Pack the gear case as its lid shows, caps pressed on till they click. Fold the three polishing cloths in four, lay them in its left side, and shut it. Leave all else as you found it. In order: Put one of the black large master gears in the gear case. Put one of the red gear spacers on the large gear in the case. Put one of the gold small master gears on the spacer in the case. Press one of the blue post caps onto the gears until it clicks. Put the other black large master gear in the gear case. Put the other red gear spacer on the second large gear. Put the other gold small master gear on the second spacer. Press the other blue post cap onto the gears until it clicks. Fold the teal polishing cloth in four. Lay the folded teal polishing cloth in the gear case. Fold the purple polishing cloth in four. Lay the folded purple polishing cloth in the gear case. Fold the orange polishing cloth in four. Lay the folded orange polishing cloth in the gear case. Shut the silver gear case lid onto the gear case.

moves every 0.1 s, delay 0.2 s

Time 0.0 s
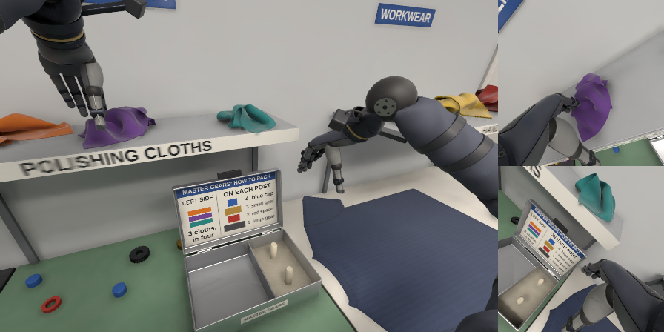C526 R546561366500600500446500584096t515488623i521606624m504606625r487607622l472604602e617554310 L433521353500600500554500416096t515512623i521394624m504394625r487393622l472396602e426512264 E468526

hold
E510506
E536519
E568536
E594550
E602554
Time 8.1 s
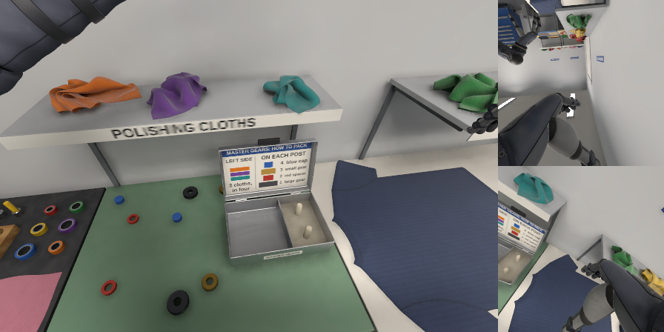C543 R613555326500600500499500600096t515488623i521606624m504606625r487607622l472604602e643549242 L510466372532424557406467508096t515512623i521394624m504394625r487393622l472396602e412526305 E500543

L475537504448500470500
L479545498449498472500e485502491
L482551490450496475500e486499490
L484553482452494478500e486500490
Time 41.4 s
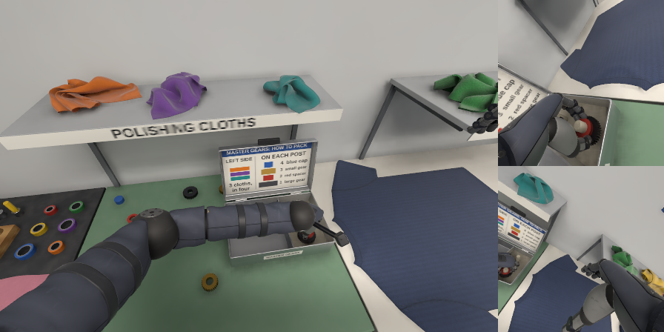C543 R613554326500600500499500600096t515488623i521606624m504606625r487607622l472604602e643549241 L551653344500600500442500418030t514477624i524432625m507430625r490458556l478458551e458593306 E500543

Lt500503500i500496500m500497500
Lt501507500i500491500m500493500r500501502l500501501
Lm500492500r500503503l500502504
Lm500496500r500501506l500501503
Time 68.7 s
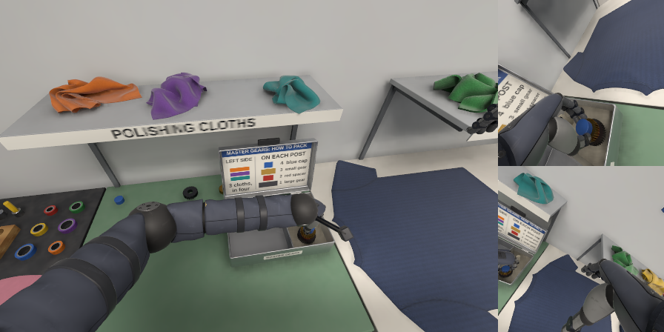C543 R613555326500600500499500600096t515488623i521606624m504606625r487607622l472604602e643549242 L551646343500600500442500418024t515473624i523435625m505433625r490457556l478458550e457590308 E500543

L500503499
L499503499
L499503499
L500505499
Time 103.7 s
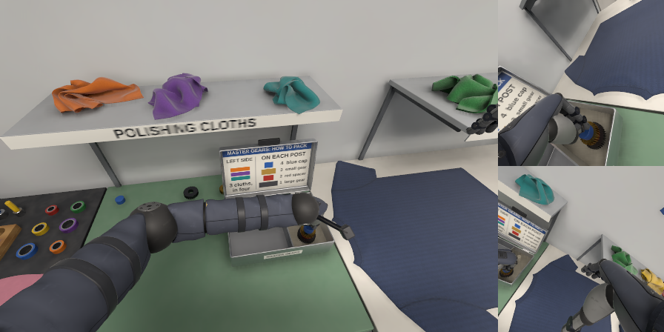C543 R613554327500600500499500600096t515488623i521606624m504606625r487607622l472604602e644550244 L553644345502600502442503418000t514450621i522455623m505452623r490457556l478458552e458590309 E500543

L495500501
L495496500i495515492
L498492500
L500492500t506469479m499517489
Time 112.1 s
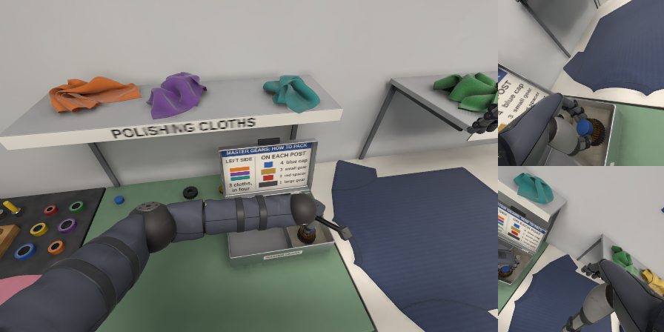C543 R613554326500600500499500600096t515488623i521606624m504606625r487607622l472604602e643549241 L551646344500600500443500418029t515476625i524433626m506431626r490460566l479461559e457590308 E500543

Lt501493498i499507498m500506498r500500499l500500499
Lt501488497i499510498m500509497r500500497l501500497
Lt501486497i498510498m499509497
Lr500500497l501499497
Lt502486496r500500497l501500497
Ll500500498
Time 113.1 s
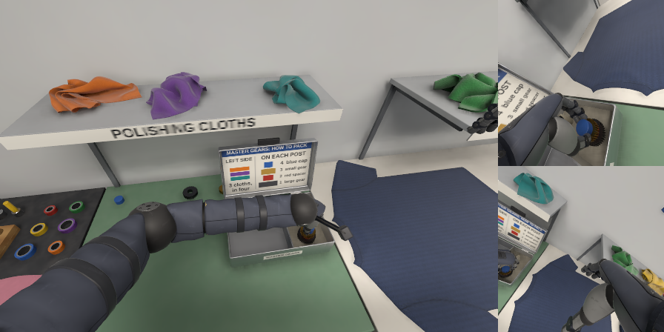C543 R613554326500600500499500600096t515488623i521606624m504606625r487607622l472604602e643549241 L551646344500600500443500418025t515473624i524435626m506433625r490460559l479461554e457590308 E500543

hold
L499497500t501487497i499509497r499499499l500499499
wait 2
Lr500499499l500499499
L499497499
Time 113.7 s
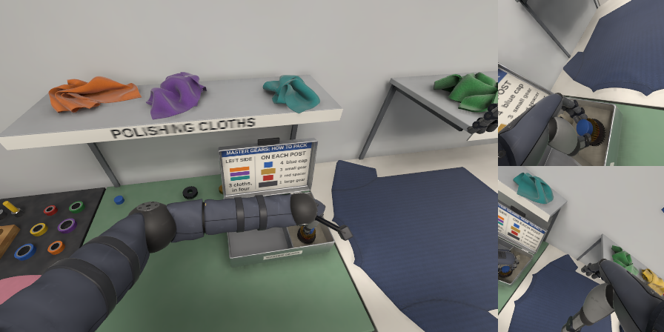C543 R613555326500600500499500600096t515488623i521606624m504606625r487607622l472604602e643549241 L551646343500600499443500418025t515473624i524435626m506433626r490459557l478459552e457590307 E500543

L499496499
hold
hold
hold
L500495500t502478493i498513496m500512496l500500501
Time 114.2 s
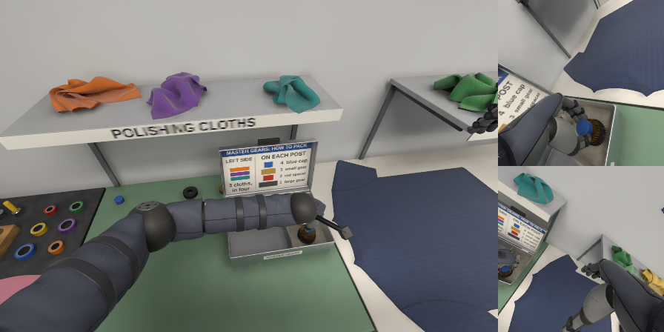C543 R613554326500600500499500600096t515488623i521606624m504606625r487607622l472604602e643549241 L551645343500600500443500418025t515473624i524435625m506433625r490458556l478458551e457590308 E500543

L499490500t504467487i497518494m500517493
L499487499t504466486r500499500e498491504
L500486500t504465486i497519494m500517493l501500500
L500487500500501500500t504466486i497519493
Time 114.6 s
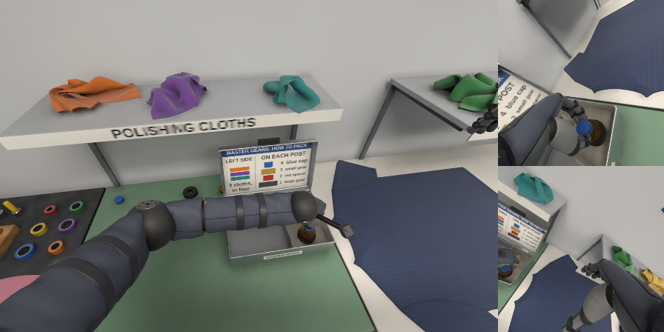C543 R613554326500600500499500600096t515488623i521606624m504606625r487607622l472604602e643549241 L551643343500600500443500418024t515473624i524436625m506434625r490458556l478458551e457589308 E500543

L500487500
L499489501
L500491500
hold
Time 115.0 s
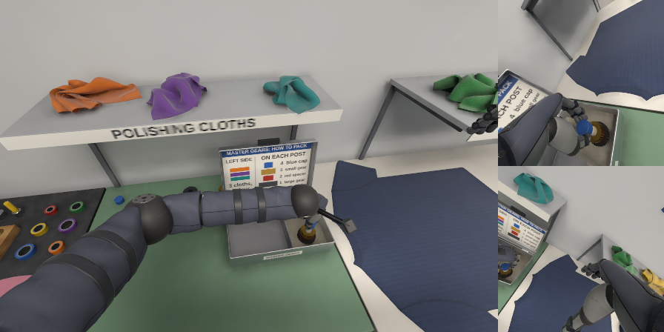C543 R613555326500600500499500600096t515488623i521606624m504606625r487607622l472604602e643550242 L550638343500600500442500418023t515473624i524436626m506433625r490457556l478458551e456586310 E500543

hold
L500500500
hold
hold
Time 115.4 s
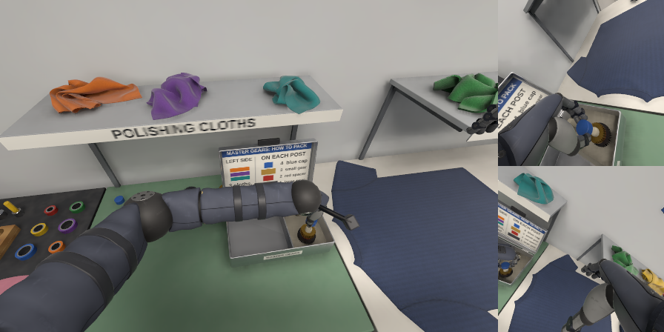C543 R613555326500600500499500600096t515488623i521606624m504606625r487607622l472604602e643550242 L551636344500600500442500419023t515473624i524436626m506433625r490457556l478458551e456585310 E500543

L500504500
L500508500
L500510499
L500511499
L500511500
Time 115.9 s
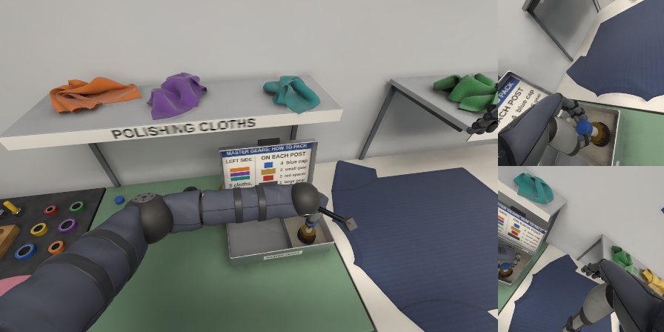C543 R613555326500600500499500600096t515488623i521606624m504606625r487607622l472604602e643550242 L551637344500600500442500418023t515473624i524436626m506433625r490457556l478458551e456586310 E500543

L499510501
L499510500
L500510499
L500509500
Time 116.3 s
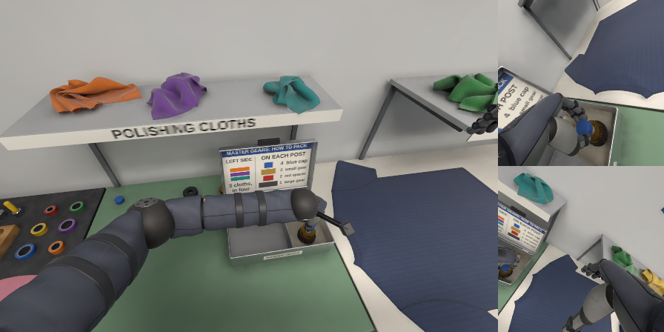C543 R613555326500600500499500600096t515488623i521606624m504606625r487607622l472604602e643550242 L551643344500600500442500418023t515473624i524436626m506433625r490457556l478458551e456588309 E500543

L500507500
L499506500
L499504500
L499504499
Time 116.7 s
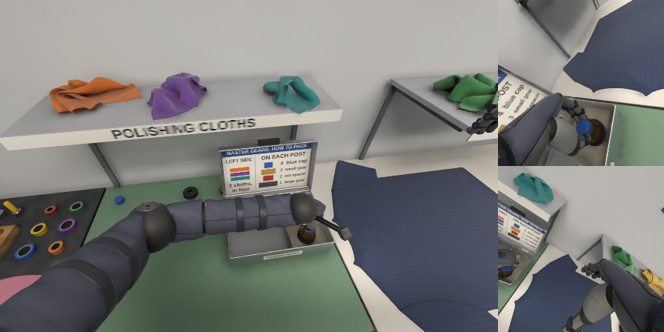C543 R613555326500600500499500600096t515488623i521606624m504606625r487607622l472604602e643550242 L551646344500600500442500418023t515473624i524436626m506433625r490457556l478458551e457590308 E500543

L500506499
L500507500
L499508500e501501500
L499509499e501501500
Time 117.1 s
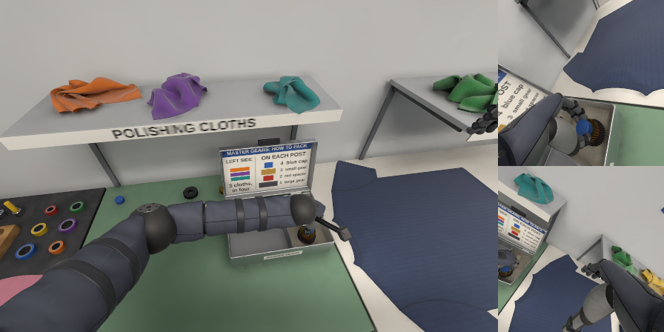C543 R613555326500600500499500600096t515488623i521606624m504606625r487607622l472604602e644550242 L551647344501600500442501418023t514473624i524436625m506433625r490457556l478458551e457591308 E500543

L499511499e501502499
L499512499
L499513499
hold
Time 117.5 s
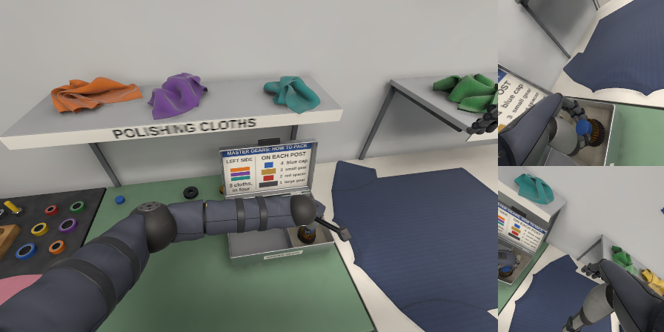C543 R613555327500600500499500600096t515488623i521606624m504606625r487607622l472604602e644550243 L551647344501600501442501418023t514473624i524437625m506434625r490457556l478458551e457590308 E500543

hold
L499511499
L499509499
L499507499
L499506499
L499504499
L499502499
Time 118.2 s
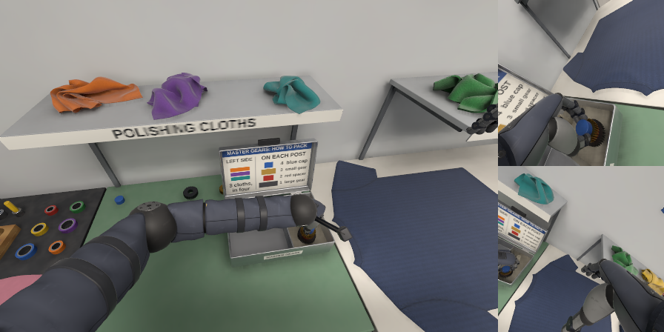C543 R613555326500600500499500600096t515488623i521606624m504606625r487607622l472604602e644550242 L551647344501600500442501418023t514473624i524437625m506434625r490457556l478458551e457590308 E500543

L499501499
L499500499
hold
L499500499
hold
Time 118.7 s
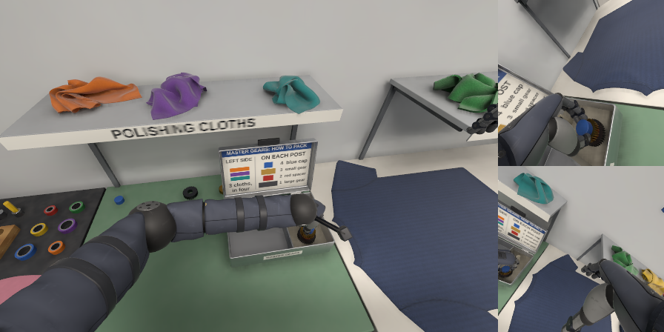C543 R613555326500600500499500600096t515488623i521606624m504606625r487607622l472604602e643550242 L551647344501600500442500418023t514473624i524436625m506434625r490457556l478458551e457590308 E500543

hold
L499499499
hold
hold
L499498499
hold
hold
L499499499
L499500499
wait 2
Lt502482495i498510497m499509497
L499500499t500499500i500501500m500501500
Lt500501500i500499500m500499500
Lt500502500i500498500m501497500
Lt500503500i500497500m500497500
Lt500508500i500492500m500493500r500501502l500501501
